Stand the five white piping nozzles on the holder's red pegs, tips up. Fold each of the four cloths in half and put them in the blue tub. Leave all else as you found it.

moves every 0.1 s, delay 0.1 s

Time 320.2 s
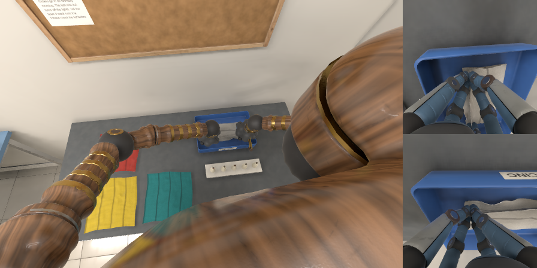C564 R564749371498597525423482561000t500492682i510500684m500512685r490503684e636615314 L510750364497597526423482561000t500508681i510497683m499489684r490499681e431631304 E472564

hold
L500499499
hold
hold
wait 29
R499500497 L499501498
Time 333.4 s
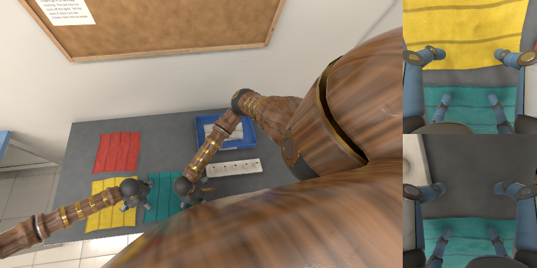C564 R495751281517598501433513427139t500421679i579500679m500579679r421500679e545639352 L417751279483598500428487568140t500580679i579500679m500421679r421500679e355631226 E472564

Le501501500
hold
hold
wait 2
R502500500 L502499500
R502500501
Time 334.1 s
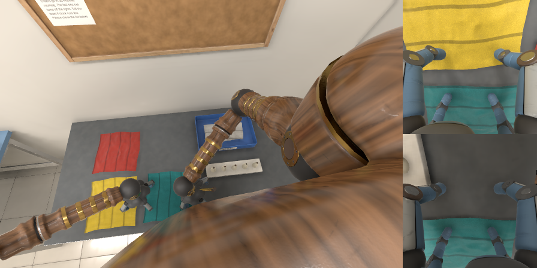C564 R495751281517598501433513427139t500421679i579500679m500579679r421500679e545640352 L417751279483598500428487568140t500580679i579500679m500421679r421500679e356631225 E472564

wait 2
L501500500
hold
R501501499
R502502499501500500500 L501502499
R502503499 L501503499
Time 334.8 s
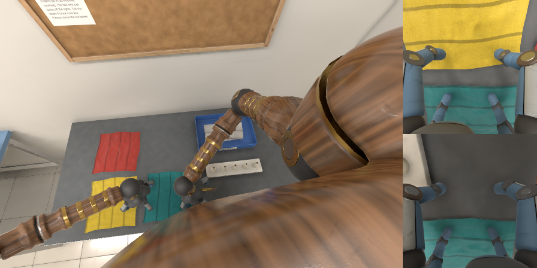C564 R495752281517599501433513427138t500421679i579500679m500579679r421500679e545639352 L417751279483598500428487568140t500580679i579500679m500421679r421500679e356632225 E472564

R501504500 L501503500m499499500
L501503500500500501500
Rm501502501
R502503500m500503501 Lm498498500r499499500
hold
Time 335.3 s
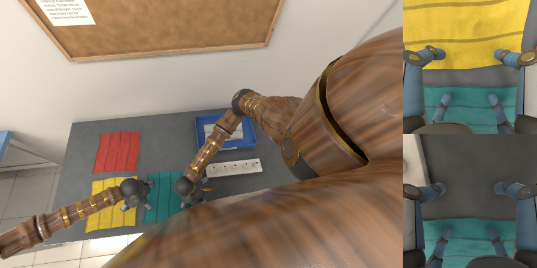C564 R495752281516599501432512427137t500421679i579500679m500578678r421500679e545640352 L417752279484599500428488568139t500580679i579500679m501421679r421501679e356632225 E472564

Rr498501500 Lr498499500
Rm500504501
Lm497498501r498498500
R501503501t500502499i497500500m500498500r503501500 L501503500t500498500i498500500m499503501r503499501
Rt500507500i490500500m500490500r511500500 L502503501t500492499i489500499m499513500r512499500
R500503502t500513499i481500499m500481499r519500499 L503503501500500501500t500486499i480500499m499521499r521499499
R500503503501499499500t500520498i471500496m499468496r530500496 L502503502t500479498i471500496m498532496r532499496
R500503504i480500497m499474497r521500497 L501503502500499501500i480500497m499523497r524499497
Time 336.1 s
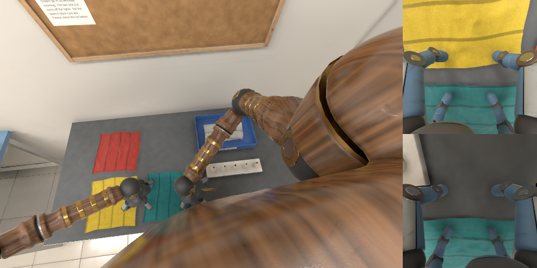C564 R494752282516599501432511427127t500428679i570500679m501574678r429500679e545639353 L418752279485599500428489568123t500572679i570500678m501429678r428501679e356632226 E472564

R500502503t500493501i511500501m500508501r490500501 L501502502t500507501i512500501m501490501r489500501
R499501501501500500500t500489502i517500503m500517503r483500503 L504500501500500500500t500511502i517500503m500482503r482500503
R499500501t500491501m500517502 L504500501t500510501m500482502r482500502
R499502502500501501500t500502500i502500500m500511502r492500501 L504502501t500498500i500500501m500491502r491500502
R498502502t500502500i499500500m500512502r491500502 L504502501t500498500i499500500m499490502r490500502
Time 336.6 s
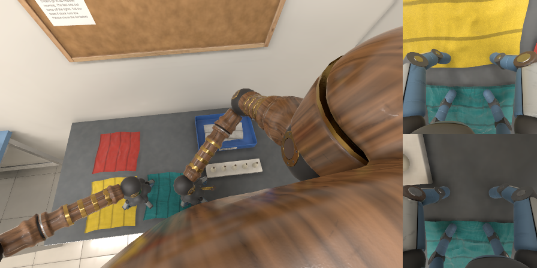C564 R494753283516599502433512427109t500430679i568500679m500560677r439500678e545639353 L418753281485599499427489568111t500569679i568500679m501439678r439500678e357632226 E472564

R498502503t500504500i496500500m499506502r496500501 L504502502500500500500t500499500m499498501r498500501
R498503503i494500499m499495500r505500500 L505503502500500499500t500497500i498500500m498496501r496500501
R497503503501500501500i498500500m498501501r498500501 L505503502t500495500i495500500m498500501r499500501
R498503503t500503500i496500500m497497501r503500501 L504502502t500494499i492500499m496507500r506499500
R499502503t500509499i488500499m497489499r510501499 L504502502t500498500i498500500m496501501r499499501
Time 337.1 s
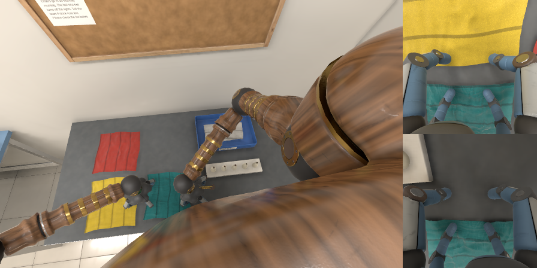C564 R492753284514599501433510427105t500435679i564500678m503559678r442499678e545639353 L419753282486599499428490568107t500565679i565500679m504439678r441501678e357633227 E472564

R498502504t500517496i477500495m496479495r520501495 L504503503501500500500t500498500i498500500m496501501r500498501
R499503503500500500500t500516497i478500495m497478495r520501495 L503503503t500493499i491500499m495509499r508498499
R499501502500500501500t500499501i504500501m498508502r492500502 L503502503t500485497i479500495m494520496r517498496
R499500502t500495503i507500504m500508504r492500504 L503502503501499500500t500484497i478500495m494523495r519498495
R499500502i511500504m500513504r486500504 L503502502t500481495i474500492m497527492r525499492
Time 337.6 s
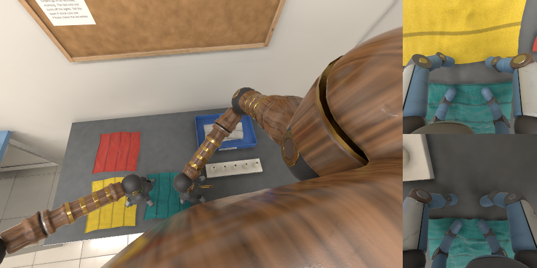C564 R491754285513599501432510427071t500450676i544500675m500541675r459500675e545639353 L421753283487599499428491569088t500555678i553500677m503448677r451501677e358633228 E472564

Rm500510503r490500503 L503500501t500506502i510500503m499488503r486500504
Rm499511502r489500502 Li517500505r480500506
Rm498512502r489500502 Lm500480506
Rm498512502r489500502 Lm500490503r488500503
Rm498512503r489500502 Lm500492502r490500502
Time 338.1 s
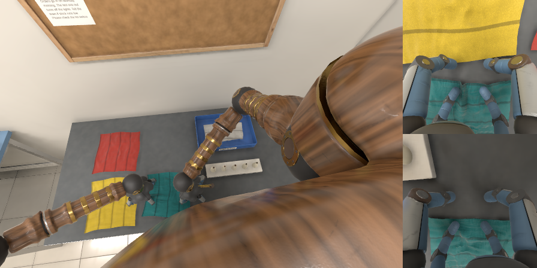C564 R491753286513599501432510427085t500445679i555500679m501550677r449500678e545638354 L421753284487599500427491568083t500554678i553500678m500451677r453500677e358634228 E472564

Rm498512503 Lm500491502r490500502
Rr489500503 Lm501490502r489500502
Rm498513503 Lm501490502r489500502
Lm501489502r489500502
Rm499513503r489500503 Lm500489502r489500502
Rm499513503 Lm500489503r489500503
Rm499514503
Rr488500502 Lm500490503
Rm499514502 Lr490500502
Rm499515502r487500502 Lm500490502
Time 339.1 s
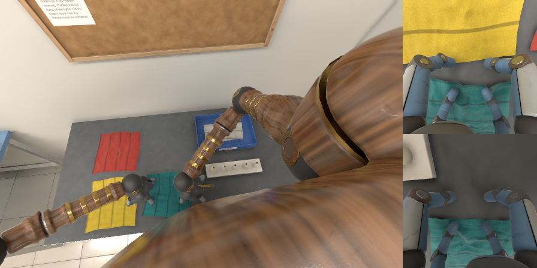C564 R491753286512599501432509427088t500445679i555500679m500553679r447500679e545638354 L421753284488599500427491568089t500555678i555500679m500446679r446500679e357633228 E472564

R499504500501500500500 Lr490499502
R499505500t500503500i498500500m499505502r496500501 L502504499t500498500i497500500m500497501r498500501
R499505500t500505499i492500498m500495499r506500499 L502504500t500497499i495500499m500504499r504500499
R498505501t500510497i484500496m500486497r515500496 L503504501500500500500t500492498i487500497m500513497r513500497
R498505502t500516495i476500492m499476493r525501492 L502504501t500485496i479500494m499522494r522499494
R500504503501500500500t500514496i480500493m497476493r522501493 L502503501i481500494m498521494r521499494
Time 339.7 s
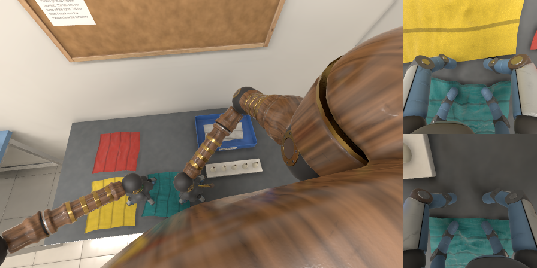C564 R490753286511599501432509427080t500451678i547500677m503550677r452499678e545638354 L422753284489599500427492568082t500551678i549500677m502449678r449501678e358634228 E472564

R500502502t500513496i482500494m498479493r518500494 L502501501500500500500t500485496i481500494m499521493r521499493
R499500501t500506500i493500500m499492499r507500500 L503500502t500490498i489500497m500513497r512500497
R499500501t500491505i513500507m500513507r488500507 L503500501t500509504i512500506m500489506r489500506
R499500501t500490506i517500509m500518509r482500509 L503500501t500509506i516500508m500483508r484500508e503503500
R499500501500500501500t500493504i514500506r485500506 L503500502500500499500e502502499
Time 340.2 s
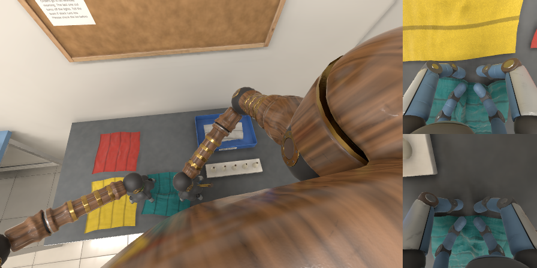C564 R489754287511599502432509427043t500465675i528500673m500528673r473500673e545638353 L423754285489599500427492568042t500535674i528500672m500473672r473500672e359634228 E472564

R499501502t500501501i504500502m500508504r492500503 L503500502i503500502m500494503r494500503
R499502502500500501500t500502499i496500499m500502502r500500501 L503501502t500498500i498500500m499498502r498500502
R498502503t500506498i489500497m499495500r506500499 L504502502t500493498i489500497m499507499r506500499
R498503503t500501500i499500500m498505502r496500502 L504502502500500499500t500486494i480500492m498516494r515500494
R499503503501501501500t500506498i492500497m497495498r505501498 L503502502t500481491i473500487m497525488r523499489
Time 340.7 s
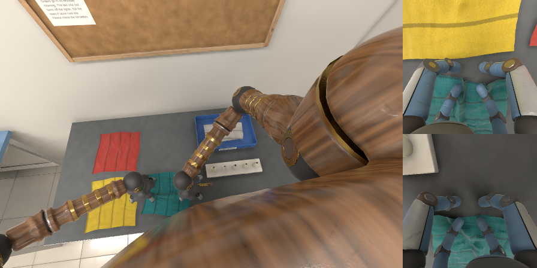C564 R488754288510600502432508427053t500461678i537500678m503533676r467499677e545638354 L423754286490600500427493568056t500540679i538500678m503465677r466501676e359635229 E472564

R500502502t500499502i503500502m497505503r494501503 Lt500485493i479500490m499521490r520499490
Rt500502500i496500499m496499501r501501501 L501499500t500493498i491500497m500509497r509500497
Rt500508497i487500495m497489497r511500496 Lt500515508i522500511m500477511r477500511
Rt500500501i503500501m497506503r493500502 Lm500475512r475500512
Rm497509504r490500504
